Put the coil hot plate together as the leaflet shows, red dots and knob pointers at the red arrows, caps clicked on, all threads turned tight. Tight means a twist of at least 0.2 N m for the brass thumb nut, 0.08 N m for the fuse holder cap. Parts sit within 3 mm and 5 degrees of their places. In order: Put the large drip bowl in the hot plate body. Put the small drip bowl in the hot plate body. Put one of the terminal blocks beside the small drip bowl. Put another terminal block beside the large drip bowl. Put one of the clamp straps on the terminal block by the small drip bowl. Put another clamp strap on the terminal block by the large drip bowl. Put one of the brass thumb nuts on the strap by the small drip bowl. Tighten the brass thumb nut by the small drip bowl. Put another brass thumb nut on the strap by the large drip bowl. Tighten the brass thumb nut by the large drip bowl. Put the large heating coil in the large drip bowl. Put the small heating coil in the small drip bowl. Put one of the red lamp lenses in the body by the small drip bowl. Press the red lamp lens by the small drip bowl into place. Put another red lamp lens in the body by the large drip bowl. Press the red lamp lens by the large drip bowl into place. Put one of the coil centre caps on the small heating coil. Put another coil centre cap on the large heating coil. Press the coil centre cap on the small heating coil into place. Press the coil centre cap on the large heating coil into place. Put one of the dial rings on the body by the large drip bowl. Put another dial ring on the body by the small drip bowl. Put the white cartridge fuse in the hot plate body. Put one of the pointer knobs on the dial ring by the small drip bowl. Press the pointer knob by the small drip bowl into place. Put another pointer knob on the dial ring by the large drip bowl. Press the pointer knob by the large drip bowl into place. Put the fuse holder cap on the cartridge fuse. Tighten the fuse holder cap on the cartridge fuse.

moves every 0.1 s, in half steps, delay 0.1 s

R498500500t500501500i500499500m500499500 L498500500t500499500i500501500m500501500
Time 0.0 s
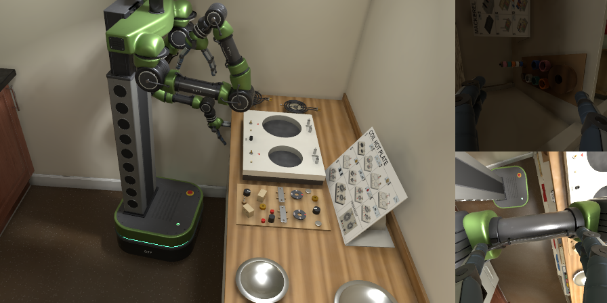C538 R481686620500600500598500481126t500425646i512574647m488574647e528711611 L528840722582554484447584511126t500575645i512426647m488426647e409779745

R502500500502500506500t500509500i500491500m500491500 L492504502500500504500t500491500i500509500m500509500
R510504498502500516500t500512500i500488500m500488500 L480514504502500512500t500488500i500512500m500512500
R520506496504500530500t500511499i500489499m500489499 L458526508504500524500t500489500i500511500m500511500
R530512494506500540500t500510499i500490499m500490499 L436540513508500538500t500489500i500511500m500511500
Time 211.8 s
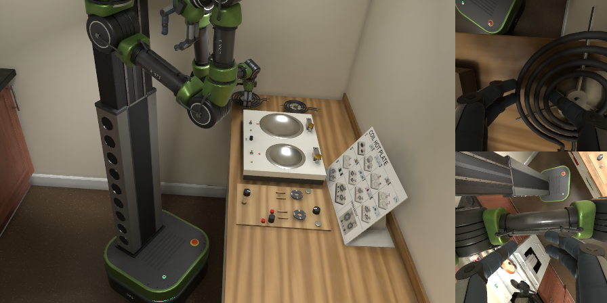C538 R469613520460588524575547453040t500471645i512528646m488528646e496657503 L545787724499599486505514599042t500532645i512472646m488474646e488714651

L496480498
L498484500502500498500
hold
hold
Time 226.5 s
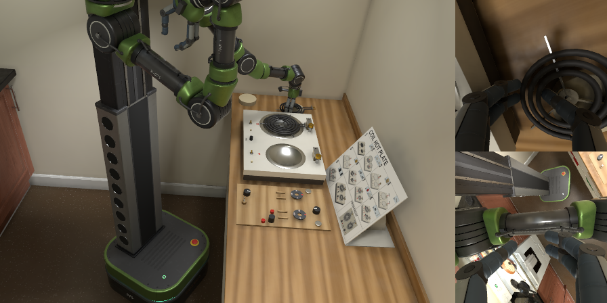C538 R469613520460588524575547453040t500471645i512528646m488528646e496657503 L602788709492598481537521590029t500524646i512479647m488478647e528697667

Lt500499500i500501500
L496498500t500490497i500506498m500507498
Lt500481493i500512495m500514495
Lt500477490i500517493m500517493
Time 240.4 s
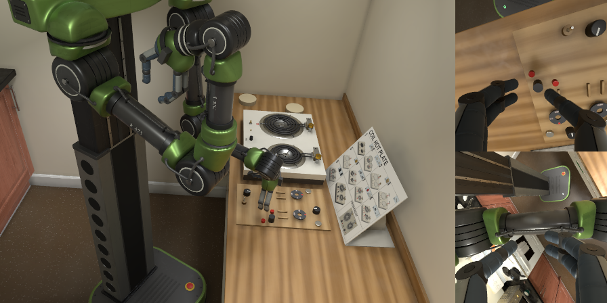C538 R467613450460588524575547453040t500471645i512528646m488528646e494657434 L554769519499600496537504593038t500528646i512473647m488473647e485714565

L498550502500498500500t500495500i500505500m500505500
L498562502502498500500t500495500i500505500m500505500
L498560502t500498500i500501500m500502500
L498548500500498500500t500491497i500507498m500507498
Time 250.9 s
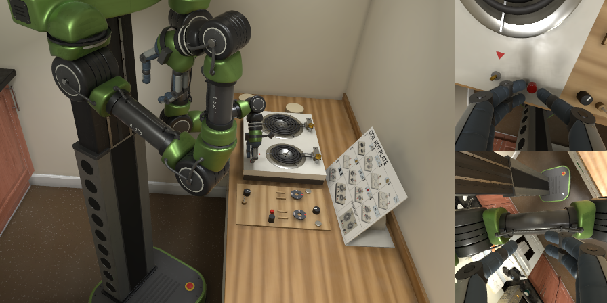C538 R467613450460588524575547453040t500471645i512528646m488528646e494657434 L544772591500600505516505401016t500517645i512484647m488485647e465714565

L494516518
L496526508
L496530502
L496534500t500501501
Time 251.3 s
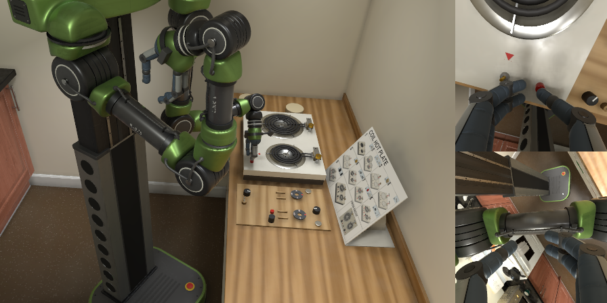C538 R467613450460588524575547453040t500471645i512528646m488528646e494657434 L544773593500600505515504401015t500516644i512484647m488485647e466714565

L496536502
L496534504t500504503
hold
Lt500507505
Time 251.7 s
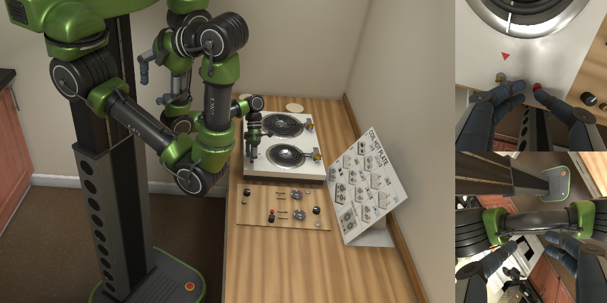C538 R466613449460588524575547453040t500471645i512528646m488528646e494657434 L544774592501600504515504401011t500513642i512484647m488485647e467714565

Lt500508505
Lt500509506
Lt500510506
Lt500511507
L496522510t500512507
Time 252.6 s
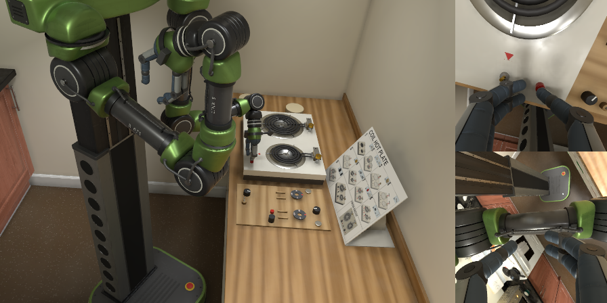C538 R467613450460588524575547453040t500471645i512528646m488528646e494657434 L543772594500600504516504401017t500518648i512484647m488485647e467714565

L510476464t500509502
L521484424t500501499
L531500390500498500500t500493497
L539518362498488500500t500492496
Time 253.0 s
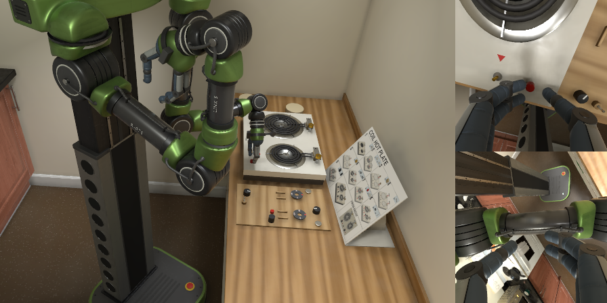C538 R467613450460588524575547453040t500471645i512528646m488528646e494657434 L547770585499600506515506401022t500523648i512484647m488485647e465714566

L545530350498478500500t500494497
L547536344498468498500
L549538342496462498500
L547538344496460498500
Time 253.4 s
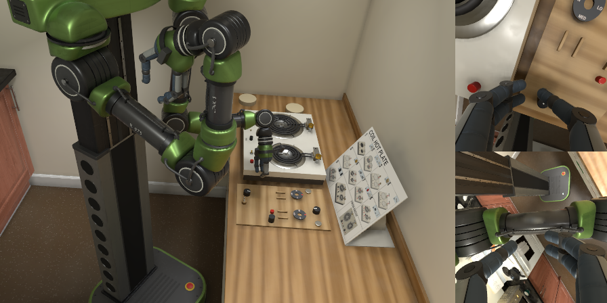C538 R467613450460588524575547453040t500471645i512528646m488528646e494657434 L553774564498600506526506404017t500518645i512484647m488485647e464714570

L545536350496462498500
L539530366496470496500
L533526384496478496500
L525520412496486496500
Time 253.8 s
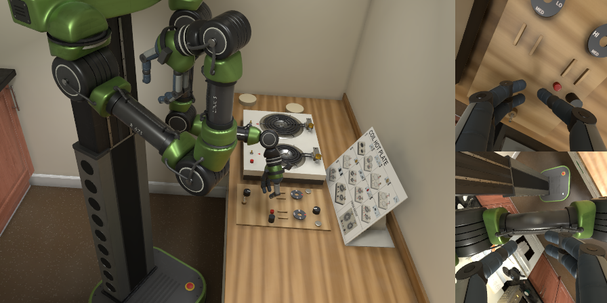C538 R467613450460588524575547453040t500471645i512528646m488528646e494657434 L560780541498600505544505410016t500518645i512484647m488485647e469714573

L517514438
L512508464498496498500
hold
L502500494
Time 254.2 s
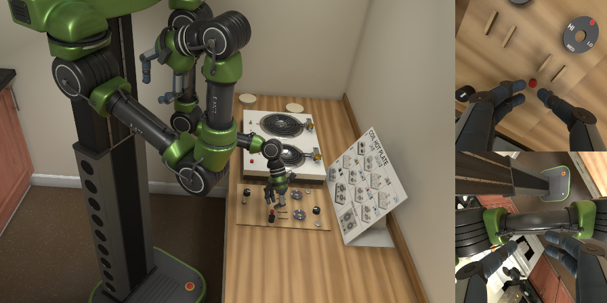C538 R467613450460588524575547453040t500471645i512528646m488528646e494657434 L564782531499600504548504412016t500518645i512484647m488485647e474715573

hold
hold
L498512500t500502500i500498500m500497500
L498526500
L496538498498500502500i500498500m500498500
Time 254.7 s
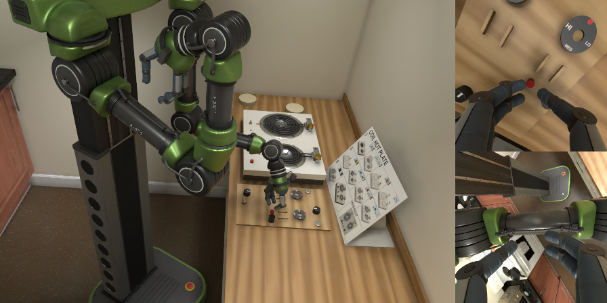C538 R467613450460588524575547453040t500471645i512528646m488528646e494657434 L564783531499600503548504413018t500518645i512483647m488483647e475715573

L496540498
L496534500
L498526500
L498516502
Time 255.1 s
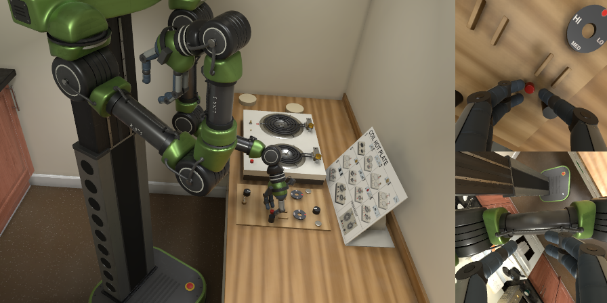C538 R467613450460588524575547453040t500471645i512528646m488528646e494657434 L563790530498600503548503412021t500519645i512482647m488482647e476715572

L498510500
hold
L498502500
hold
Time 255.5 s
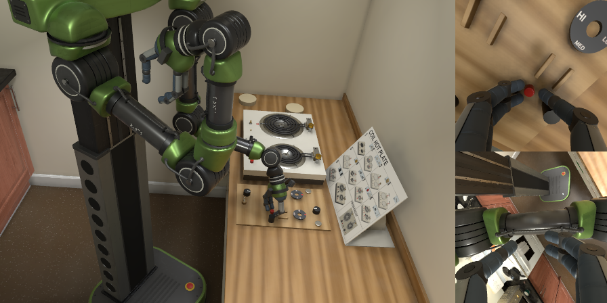C538 R467613450460588524575547453040t500471645i512528646m488528646e494657434 L564791530498600503548503412021t500519645i512482647m488482647e476715572

hold
Lt500496500i500505500m500505500
hold
Lt500496500i500505500m500505500
Lt500496500i500505500m500505500
Lt500496500i500505500m500505500
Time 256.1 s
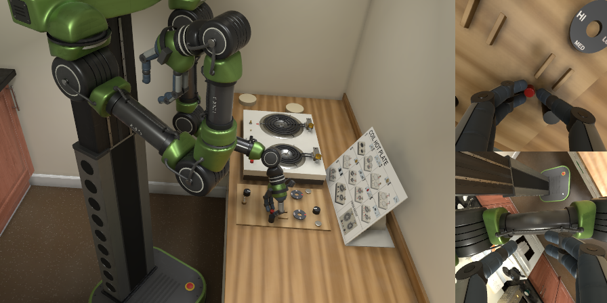C538 R467613450460588524575547453040t500471645i512528646m488528646e494657434 L564791530498600503548503412012t500515645i512487647m488487647e477715572

Lt500496500i500505500m500505500
Lt500499500i500501500m500501500
Lt500496498i500503498m500503498
Lt500493497i500505497m500505497
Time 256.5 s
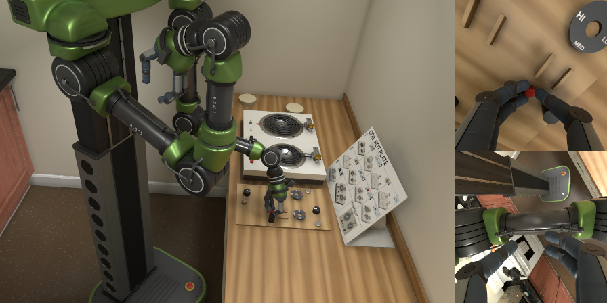C538 R467613450460588524575547453040t500471645i512528646m488528646e494657434 L564791530498600503548503412008t500514646i512489647m488489647e477715572

Lt500491496i500507497m500507497
L500496502t500492497m500506498
L498492502
L498476502500498500500
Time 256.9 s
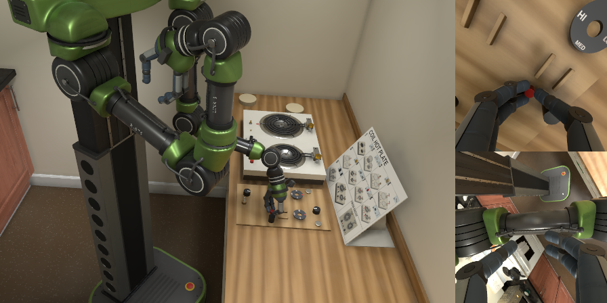C538 R467613450460588524575547453040t500471645i512528646m488528646e494657434 L564791530498600503548503412006t500512645i512490646m488490646e476715572

L498450506
L494422526500492500500
L491400562500484500500
L483400602500474500500
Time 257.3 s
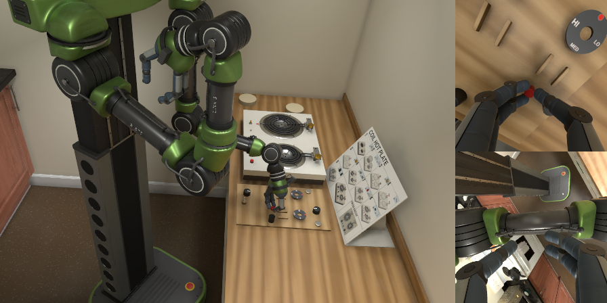C538 R467613450460588524575547453040t500471645i512528646m488528646e494657434 L563783532498600502550503414006t500512645i512490646m488490647e473715573

L479416636502464500500
L475442660502454500500
L474464672502448500500
L474478678502444502500
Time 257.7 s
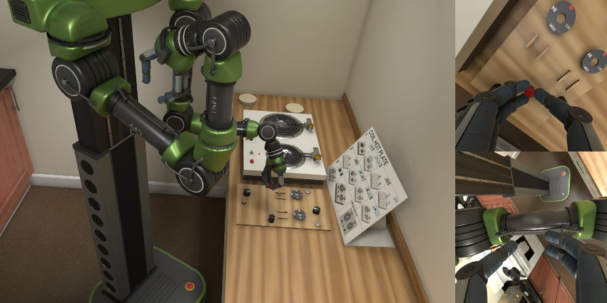C538 R467613450460588524575547453040t500471645i512528646m488528646e494657434 L560771553498600502566503425006t500512645i512490646m488490647e463714572

L472488680502442502500
L474492682502440502500
L472496682502438502500
L472496682502438500500
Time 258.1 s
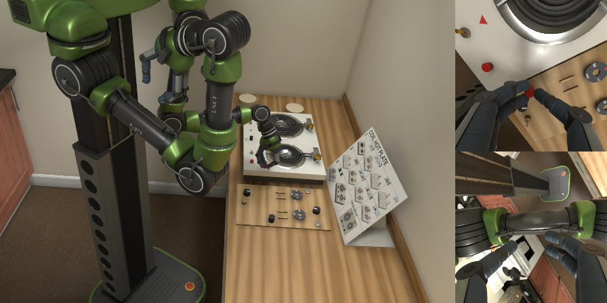C538 R467613450460588524575547453040t500471645i512528646m488528646e494657434 L557768581496600501586503449006t500512645i512490646m488490647e460713566

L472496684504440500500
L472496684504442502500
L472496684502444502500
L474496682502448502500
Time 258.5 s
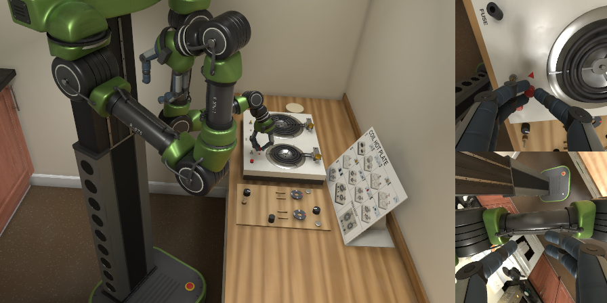C538 R467613450460588524575547453040t500471645i512528646m488528646e494657434 L552768610496600500598504480006t500512645i512490646m488490647e468714565

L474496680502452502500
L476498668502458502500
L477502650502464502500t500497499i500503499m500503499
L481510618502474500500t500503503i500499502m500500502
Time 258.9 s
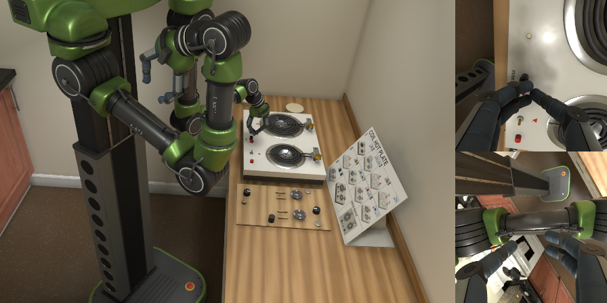C538 R467613450460588524575547453040t500471645i512528646m488528646e494657434 L549767637495600498600505505000t500506643i512495645m488495645e478715573

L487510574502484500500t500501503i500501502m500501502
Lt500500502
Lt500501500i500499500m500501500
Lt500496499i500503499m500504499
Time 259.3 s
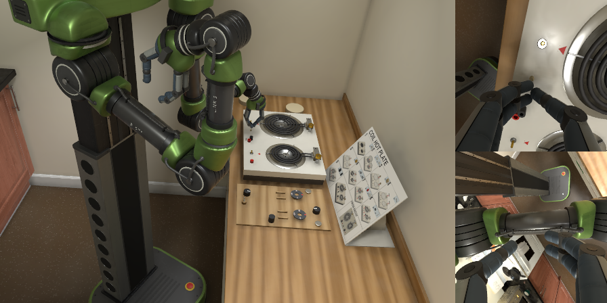C538 R467613450460588524575547453040t500471645i512528646m488528646e494657434 L547769649495600498599505515000t500507645i512495647m488496647e482715577

Lt500493497i500505498m500506497
Lt500492497i500507498m500507497
Lt500496498i500504499m500504498
L498492498500510500500t500499499i500500499m500500499
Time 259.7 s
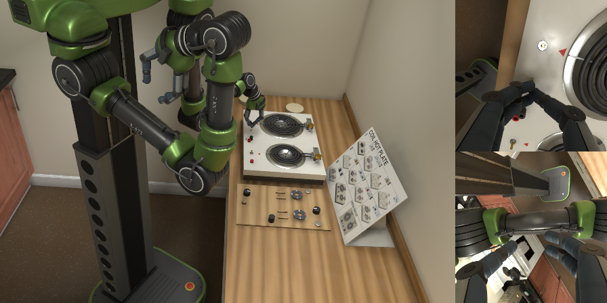C538 R467613450460588524575547453040t500471645i512528646m488528646e494657434 L547769649495600499599505515000t500505644i512497646m488498646e482715577

L496482496500526500500t500507500i500492500m500492500
L494476490500552500500t500513501i500485501m500485501
L492474482500580498500t500514501i500485501m500485501
L492478478500604498500t500509501
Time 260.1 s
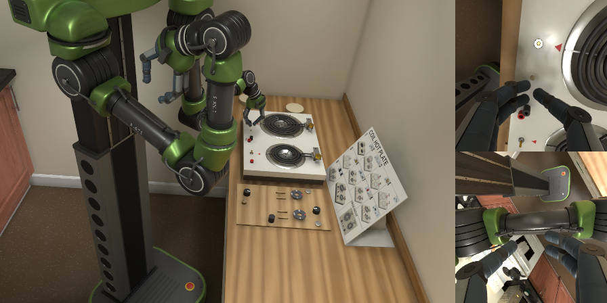C538 R467613450460588524575547453040t500471645i512528646m488528646e494657434 L546767648495600500600505498010t500514645i512488646m488488646e482715578

L494482476500620498500
L494488476504626496500
L492492476512626492500
L492494474530618486500
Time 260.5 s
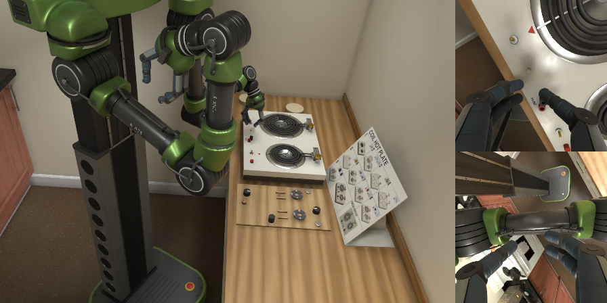C538 R467613450460588524575547453040t500471645i512528646m488528646e494657434 L546764644498600505574505433023t500520646i512481647m488481647e485714582

L490496472552610478500
L488496470568606475500
L488498470576604479500
L488498474576606491500
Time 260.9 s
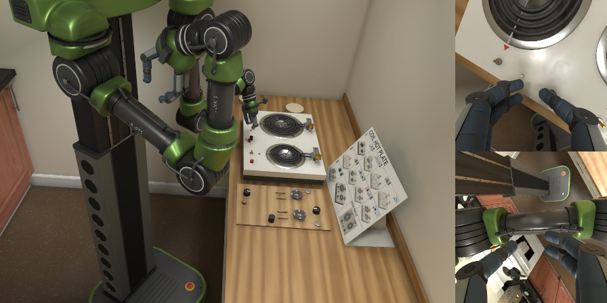C538 R467613450460588524575547453040t500471645i512528646m488528646e494657434 L545764640520593532526526407023t500520646i512481647m488481647e477715571

L490500478574610503500
L492500484570612515500
L494500486566614525500
L494500488558614535500
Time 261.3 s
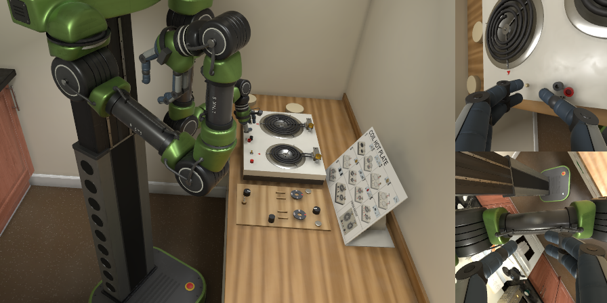C538 R467613450460588524575547453040t500471645i512528646m488528646e494657434 L544763638541578547471560426023t500520646i512481647m488481647e468714561

L494498488552614544500
L494498488544614552500
L496498486537614560500
L496498488527612568500
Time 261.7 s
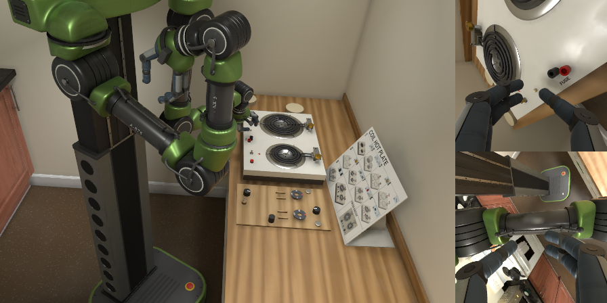C538 R467613450460588524575547453040t500471645i512528646m488528646e494657434 L544763636549578539423559478023t500520646i512481647m488481647e465713561

L498498488519610574500
L498500488507606578500
L500500484495604582500
L498500482485600580500
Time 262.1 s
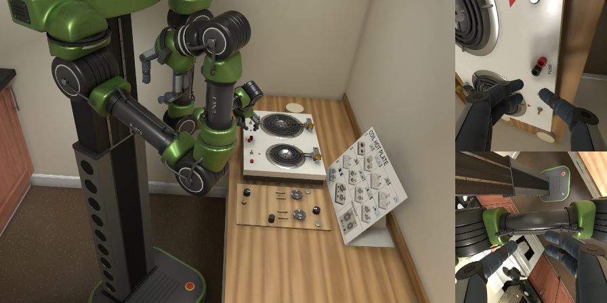C538 R467613450460588524575547453040t500471645i512528646m488528646e494657434 L543764633535591523408528527023t500520646i512481647m488481647e469714565

L498502478477598574500
L496504478479592556500
L494508478486588534500
L494512482494574516500
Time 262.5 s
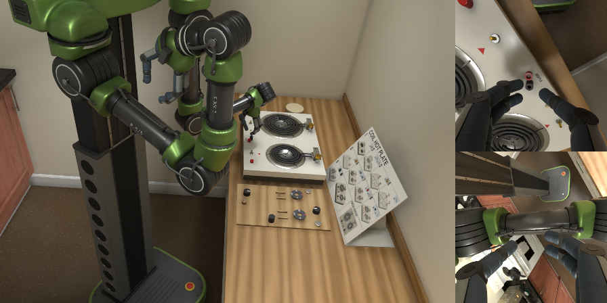C538 R468613450460588524575547453040t500471645i512528646m488528646e494657434 L543765629502600501434501575023t500520646i512481647m488481647e479715572

L492514486498558506500
L494512490500538500500
hold
hold
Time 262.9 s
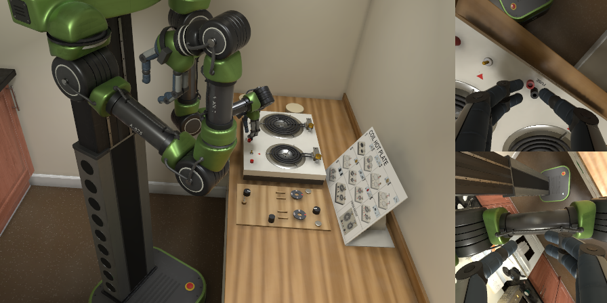C538 R467613450460588524575547453040t500471645i512528646m488528646e494657434 L542767627500600500455500589023t500520646i512481647m488481647e474715570

hold
hold
hold
L496512500
